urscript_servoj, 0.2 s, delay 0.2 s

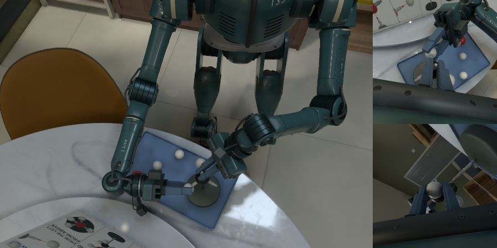R joints 46 16 -10 44 -75 98 33, 565 -136 122, -6 100 -7, -56 -9 -83, 29. L joints 54 5 -46 90 -131 77 -4, 534 -99 175, 34 -62 -71, -88 -48 0, 9. Torso joints 334. Base. Camera 787 -62 967, -45 -11 -89, -12 99 -6
servoj([0.8053, 0.2849, -0.1791, 0.7761, -1.3150, 1.7086, 0.5842]) # right
rq_move(187) # right
servoj([0.9405, 0.0886, -0.8021, 1.5680, -2.2807, 1.3384, -0.0671]) # left
rq_move(234) # left
set_torso([0.334])
set_base([0.000, 0.000, 0.0000])

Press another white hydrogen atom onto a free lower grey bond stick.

servoj([0.8237, 0.2841, -0.1811, 0.7367, -1.3158, 1.7155, 0.5648]) # right
rq_move(255) # right
servoj([0.9380, 0.0897, -0.8037, 1.5687, -2.2841, 1.3339, -0.0663]) # left
rq_move(255) # left
set_base([0.000, 0.000, 0.0001])
